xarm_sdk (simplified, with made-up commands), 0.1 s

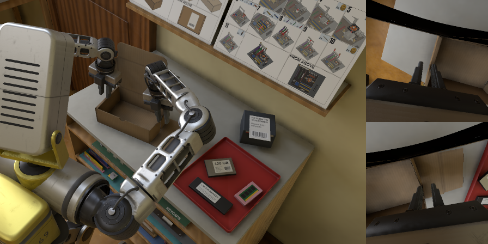R 500 -66 74, 1 -14 -99, 8 -99 14, 22. L 483 184 89, 0 13 -99, 7 -99 -13, 21. Base. Camera -213 -483 929, 63 29 -72, 49 -87 7
right.set_servo_cartesian([500.2, -66.1, 73.5, 171.9, -0.1, 4.5])
right.set_gripper_position(168)
left.set_servo_cartesian([482.7, 183.7, 88.9, -172.5, -0.3, 3.9])
left.set_gripper_position(161)
base.move(0.0, 0.0, 0.0)

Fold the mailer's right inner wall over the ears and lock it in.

right.set_servo_cartesian([501.4, -74.2, 85.0, 171.9, 0.1, 4.5])
left.set_servo_cartesian([483.8, 184.3, 76.7, -172.2, 0.0, 4.0])
left.set_gripper_position(167)
